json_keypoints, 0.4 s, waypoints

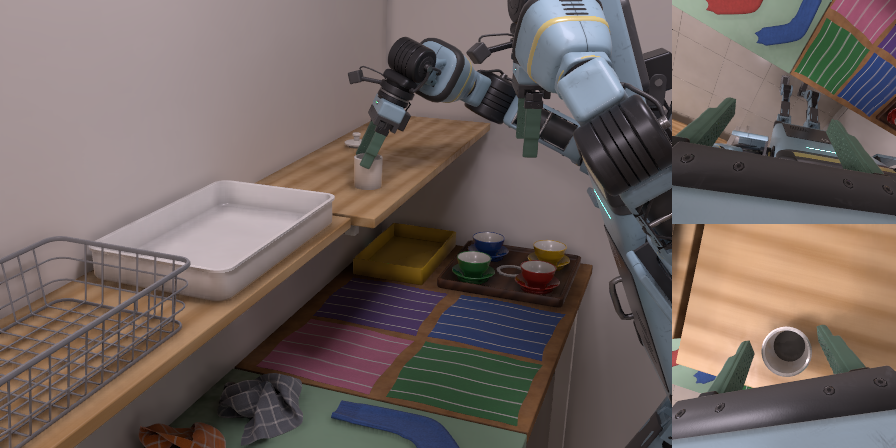R 589 -140 422, 42 8 -91, 18 -98 -1, 77. L 313 189 542, 0 0 -100, 0 -100 0, 110. Base. Camera 451 1475 842, 11 -94 -33, -99 -12 0
{"right": {"points": [539.3, -149.8, 530.6, 580.3, -92.4, 422.2, 598.0, -187.3, 421.7]}, "left": {"points": [313.5, 188.9, 661.9, 313.5, 123.8, 542.0, 313.5, 253.8, 541.8]}, "base": [0.0, 0.0, 0.000]}

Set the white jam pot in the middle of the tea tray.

{"right": {"points": [540.3, -150.4, 504.9, 581.0, -95.9, 396.2, 597.6, -184.9, 395.5]}, "left": {"points": [313.3, 188.7, 662.0, 313.4, 123.6, 542.1, 313.3, 253.6, 542.0]}}
